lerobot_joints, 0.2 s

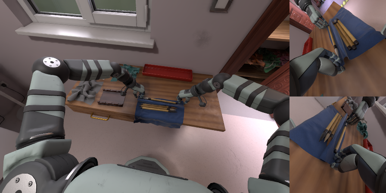R joints 96 38 66 84 43 -20 -112, 528 -157 814, -4 -12 -99, 25 96 -13, 10, tips 13 28 105, 17 51 106, 4 51 106, -11 51 102. L joints 105 31 51 88 29 -21 -100, 524 126 813, -3 13 -99, -26 96 14, 10, tips 12 -28 105, 17 -50 105, 4 -50 105, -10 -51 102. Torso joints 687. Base. Head 10 55. Camera 124 12 1409, 56 10 -82, 17 -98 0
{"right_j1.pos": 96.4, "right_j2.pos": 38.0, "right_j3.pos": 66.2, "right_j4.pos": 83.9, "right_j5.pos": 43.5, "right_j6.pos": -20.3, "right_j7.pos": -112.4, "right_grip.pos": 13, "right_thumb_x.pos": 12.6, "right_thumb_y.pos": 27.9, "right_thumb_z.pos": 104.6, "right_index_x.pos": 17.5, "right_index_y.pos": 50.7, "right_index_z.pos": 105.5, "right_middle_x.pos": 3.5, "right_middle_y.pos": 50.8, "right_middle_z.pos": 105.6, "right_ring_x.pos": -10.6, "right_ring_y.pos": 51.2, "right_ring_z.pos": 102.3, "left_j1.pos": 104.6, "left_j2.pos": 31.2, "left_j3.pos": 51.0, "left_j4.pos": 87.8, "left_j5.pos": 29.4, "left_j6.pos": -20.6, "left_j7.pos": -99.8, "left_grip.pos": 12, "left_thumb_x.pos": 12.5, "left_thumb_y.pos": -28.0, "left_thumb_z.pos": 104.6, "left_index_x.pos": 17.5, "left_index_y.pos": -50.2, "left_index_z.pos": 104.9, "left_middle_x.pos": 3.7, "left_middle_y.pos": -50.5, "left_middle_z.pos": 104.9, "left_ring_x.pos": -10.2, "left_ring_y.pos": -51.0, "left_ring_z.pos": 102.1, "t1.pos": 686.6, "forward.pos": 0.0, "left.pos": 0.0, "turn_left.pos": 0.0, "pan.pos": 10.0, "tilt.pos": 55.1}

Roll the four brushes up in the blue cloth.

{"right_j1.pos": 96.1, "right_j2.pos": 36.4, "right_j3.pos": 65.6, "right_j4.pos": 80.9, "right_j5.pos": 43.3, "right_j6.pos": -21.7, "right_j7.pos": -113.1, "right_grip.pos": 15, "right_thumb_x.pos": 12.5, "right_thumb_y.pos": 28.1, "right_thumb_z.pos": 104.5, "right_index_x.pos": 17.5, "right_index_y.pos": 53.4, "right_index_z.pos": 106.3, "right_middle_x.pos": 3.5, "right_middle_y.pos": 52.0, "right_middle_z.pos": 106.1, "right_ring_x.pos": -10.6, "right_ring_y.pos": 51.1, "right_ring_z.pos": 102.3, "left_j1.pos": 103.9, "left_j2.pos": 30.0, "left_j3.pos": 50.7, "left_j4.pos": 85.0, "left_j5.pos": 29.2, "left_j6.pos": -22.0, "left_j7.pos": -100.2, "left_grip.pos": 14, "left_thumb_x.pos": 12.5, "left_thumb_y.pos": -27.8, "left_thumb_z.pos": 104.8, "left_index_x.pos": 17.5, "left_index_y.pos": -53.0, "left_index_z.pos": 105.8, "left_middle_x.pos": 2.7, "left_middle_y.pos": -50.4, "left_middle_z.pos": 105.8, "left_ring_x.pos": -10.3, "left_ring_y.pos": -50.9, "left_ring_z.pos": 102.1, "t1.pos": 686.3, "forward.pos": 0.3, "left.pos": 0.0, "turn_left.pos": 0.0, "pan.pos": 10.1, "tilt.pos": 55.0}
